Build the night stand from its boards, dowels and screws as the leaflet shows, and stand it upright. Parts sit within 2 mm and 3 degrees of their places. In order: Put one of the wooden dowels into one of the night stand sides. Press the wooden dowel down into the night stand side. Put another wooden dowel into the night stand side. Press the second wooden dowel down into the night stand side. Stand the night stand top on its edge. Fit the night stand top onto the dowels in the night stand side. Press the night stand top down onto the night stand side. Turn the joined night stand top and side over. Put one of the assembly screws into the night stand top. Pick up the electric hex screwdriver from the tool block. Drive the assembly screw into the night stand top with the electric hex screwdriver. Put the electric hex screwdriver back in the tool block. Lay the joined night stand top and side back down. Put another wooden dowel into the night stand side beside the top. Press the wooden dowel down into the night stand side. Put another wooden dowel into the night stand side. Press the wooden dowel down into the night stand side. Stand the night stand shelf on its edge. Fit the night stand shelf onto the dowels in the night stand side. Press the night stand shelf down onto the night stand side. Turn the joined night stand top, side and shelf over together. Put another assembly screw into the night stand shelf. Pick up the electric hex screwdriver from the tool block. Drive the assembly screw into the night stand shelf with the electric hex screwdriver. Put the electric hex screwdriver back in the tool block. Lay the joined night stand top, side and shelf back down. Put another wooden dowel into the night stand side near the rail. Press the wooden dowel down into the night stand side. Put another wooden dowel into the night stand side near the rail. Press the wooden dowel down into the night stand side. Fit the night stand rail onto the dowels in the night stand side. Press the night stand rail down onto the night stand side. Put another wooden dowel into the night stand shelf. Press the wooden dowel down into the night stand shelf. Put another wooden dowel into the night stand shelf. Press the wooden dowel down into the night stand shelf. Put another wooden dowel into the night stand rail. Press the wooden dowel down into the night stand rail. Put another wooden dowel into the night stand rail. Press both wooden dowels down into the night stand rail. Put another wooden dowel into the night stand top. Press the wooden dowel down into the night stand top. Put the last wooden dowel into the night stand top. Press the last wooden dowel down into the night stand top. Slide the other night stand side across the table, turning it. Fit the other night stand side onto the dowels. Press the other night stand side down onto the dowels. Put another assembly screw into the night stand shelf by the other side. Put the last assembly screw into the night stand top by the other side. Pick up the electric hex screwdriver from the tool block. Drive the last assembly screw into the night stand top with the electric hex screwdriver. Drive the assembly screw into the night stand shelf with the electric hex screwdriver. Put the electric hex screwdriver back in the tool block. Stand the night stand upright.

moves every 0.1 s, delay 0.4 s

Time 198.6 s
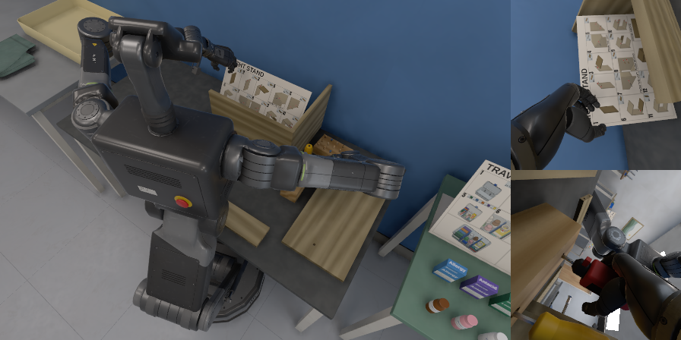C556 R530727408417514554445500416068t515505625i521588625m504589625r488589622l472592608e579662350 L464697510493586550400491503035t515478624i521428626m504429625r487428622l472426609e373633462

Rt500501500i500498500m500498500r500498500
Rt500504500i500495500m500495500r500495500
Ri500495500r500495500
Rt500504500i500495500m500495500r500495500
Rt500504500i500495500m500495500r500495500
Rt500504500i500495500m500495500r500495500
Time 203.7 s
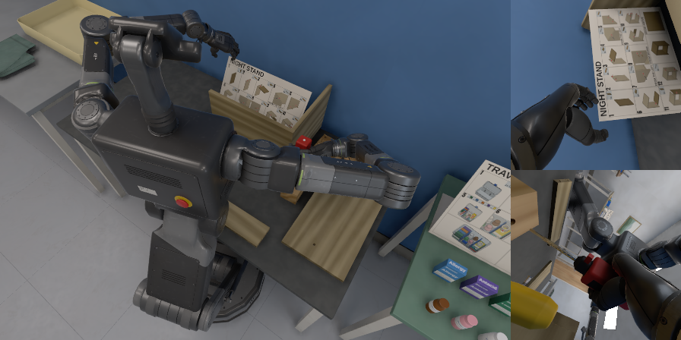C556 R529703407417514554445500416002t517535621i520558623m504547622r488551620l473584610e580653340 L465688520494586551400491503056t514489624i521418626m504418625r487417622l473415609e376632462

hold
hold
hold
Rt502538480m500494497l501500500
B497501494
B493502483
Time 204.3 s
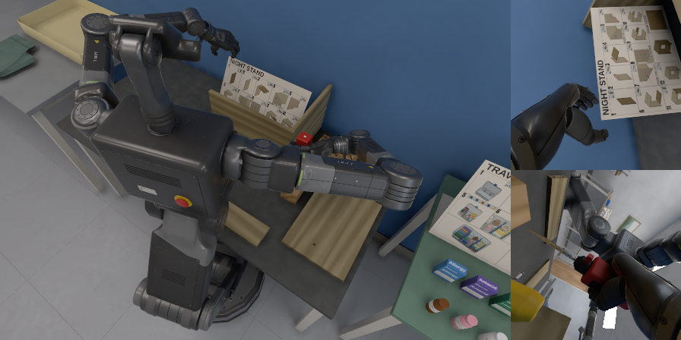C556 R529700407417514554445500416002t517535621i520558623m505547621r488550619l473584610e580651338 L465687521493586551400491502056t514489624i521418626m504418625r487417622l473415609e377630462

B488503470
B484504459
B479505449
Rt501537481m500495497l501500500 B475506439
B473507433
B471508427
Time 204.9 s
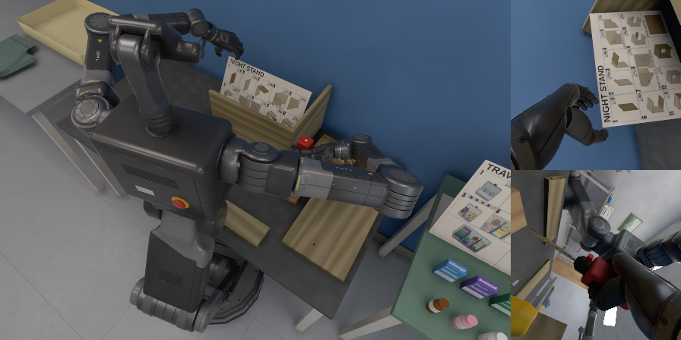C556 R530700402420514558442500419002t517535621i520558623m505547621r488550619l473584610e577651329 L471687518496586551401491506056t514489624i521418626m504418625r487417622l473415609e380630463

B469509422
B468509420
B468509420
B469509422
B471509427
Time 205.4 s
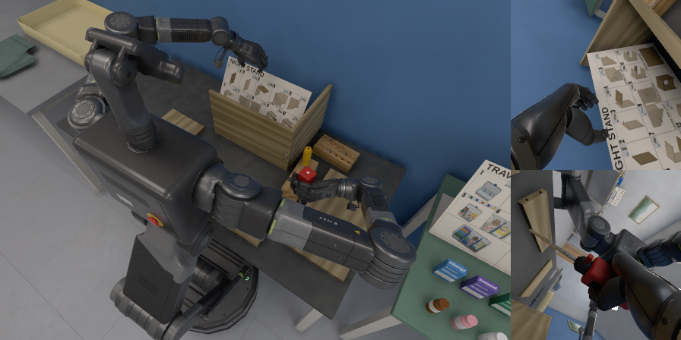C556 R529700370434514574425500434002t516535621i520558623m505547621r488550619l473585610e559651290 L497686497507586551404491528056t514489624i521418626m504418625r487417622l473415609e396630464

B473508433
Rt501537482l501501500 B476506440
B480505451
B484504461
B489503472
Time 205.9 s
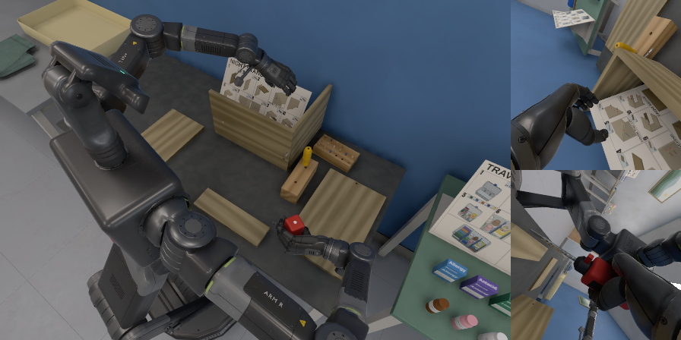C556 R517700333458514590409500458002t516535621i520558623m505547621r488550619l473585610e524651247 L522686463521586547416491554056t514489624i521418626m504418625r487417622l473415609e417630460

B494501484
Rl501500500
hold
hold
hold
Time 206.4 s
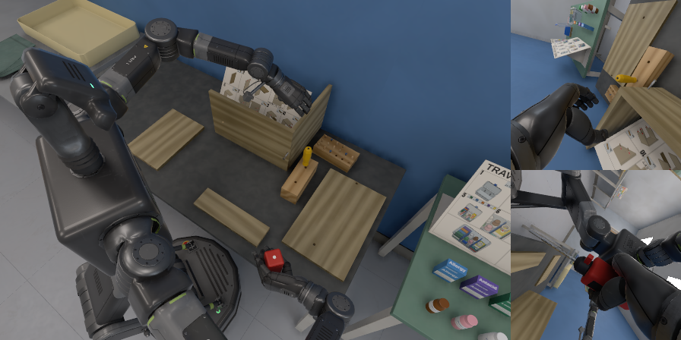C556 R505700312474514596403500474002t516535621i520558623m505547621r488550619l473586610e497651227 L532686440529586543427491568056t514489624i521418626m504418625r487417622l473415609e428630455

hold
hold
Ri499478491l500501500 L498499500
hold
hold
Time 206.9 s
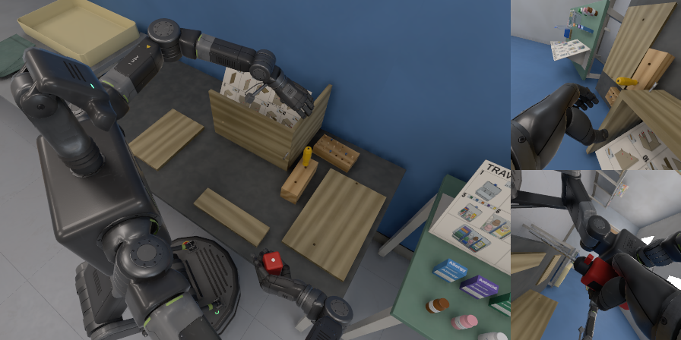C556 R505700312475514596403500475002t516535621i520558623m505547621r488550619l473587610e495651226 L534687439529586542428491568056t514489624i521418626m504418625r487417622l473415609e429630455

R499501506501498496500t501538481i497479491m500496498r501495498 L500500501
R499503513503496492500 L501501503
R500506522505493488500 L503502504
R501509527506491485500 L504503505
R501510529507490483500i499477490l501500500 L505504505
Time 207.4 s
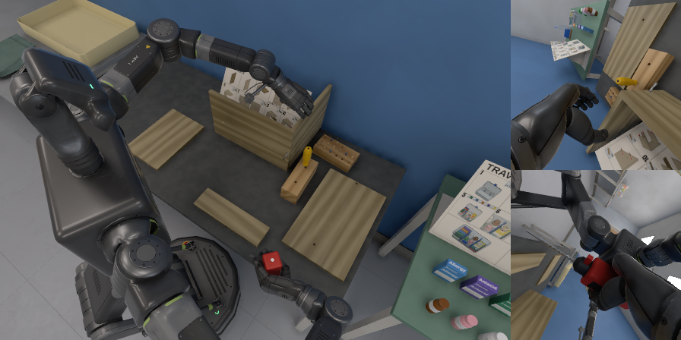C556 R505700312475514596403500475003t516534621i523557623m505546621r488551620l472589609e495651226 L533687439529586542428491568056t514489624i521418626m504418625r487417622l473415609e429630455

R500510529507490483500 L504504506
R498511529507490483500 L504504505
R498511530508490483500i498479491l501499500 L504503505
R497511530508490483500 L504504505
R497511530508490483500 L504504505500499499500
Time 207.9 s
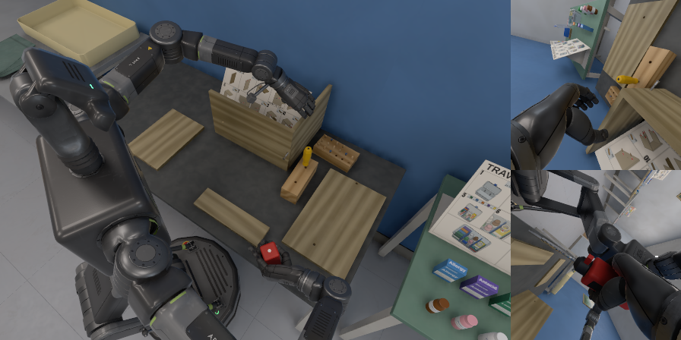C556 R505704321467511594409521465003t515534621i521558623m504546621r488551620l472589609e502654233 L536688441529586542428491568056t514489624i521418626m504418625r487417622l473415609e430632454

R497512530508491483500t502537482i500477490l501499500 L504504505
R496512531508491483500 L504503505
R496513532508491483500e513506526 L504503505
R495512532508490483500e512505526 L504503504
R495512532509490483500i498478491l500498500e511506527 L503503504
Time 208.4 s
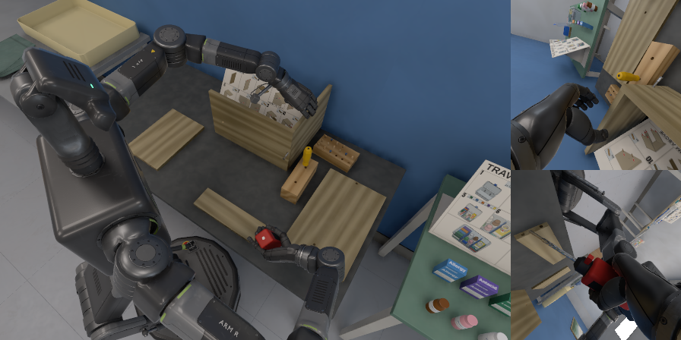C556 R504710335454510588426550455002t515535621i519558623m504547621r488551620l473589609e509659243 L538691443529586542427491568056t514489624i521418626m504418625r487417622l473415609e432635453

R494513533509490483500e510507527 L502502503
R493514534509491484500e509508528 L502501503
R493513534509491484500t503537482i498478490l500498500e508508528 L502501503
R493513535509491483500e507508529 L502501504
R493513536509491483500e506508529 L502502503
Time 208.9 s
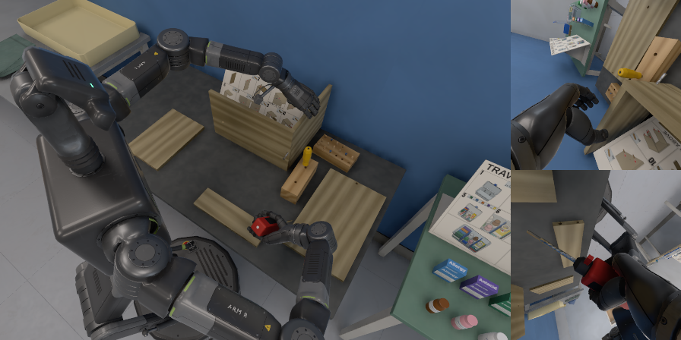C556 R503717350443511581450574455003t515535621i522558623m504547621r488551620l473588609e515663255 L541693445529586542427492568056t514489624i521418626m504418625r487417622l473415609e434637452

R492513536510492484500i500477490l500497500e504509529 L502502503
R492513536510492484500e503508530 L502502503
R491514536510492483500e502507530 L502502502
R492514536510492483500l499497500e501508530 L503502502
R491515535510492484500e500508530 L503502503
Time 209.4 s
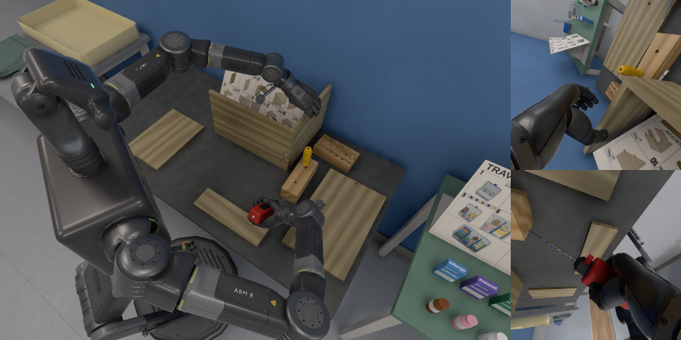C556 R500724367434516573480590462002t515535621i520558623m504547621r488551620l473586609e518667269 L543694447529586542427492568056t514489624i521418626m504418625r487417622l473415609e436638451

R492514533510493485500e499508528 L502502503
R493511527508494487500m501495497l500497500e498506523 L501501502
R495507518505496490500e498504516 L501500500
R497503509503498494500e499501509
Rt504537481r501494497l500497500e500500504 L500499499
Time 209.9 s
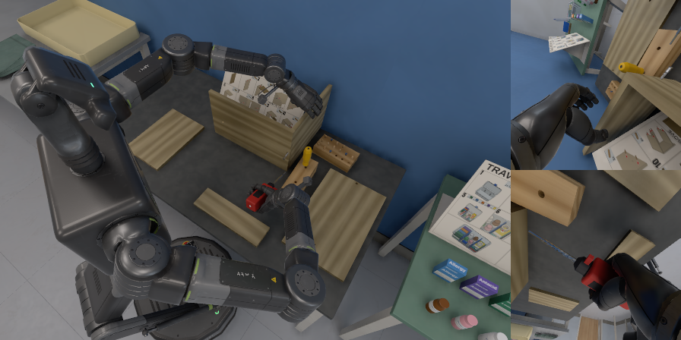C556 R496732384429522567509597478003t515535621i519558623m504547621r488551620l472581609e519672283 L544696448529586542427492568056t514489624i521418626m504418625r487417622l473415609e438640450

hold
hold
Ri500476489r501495498l500497500
hold
hold
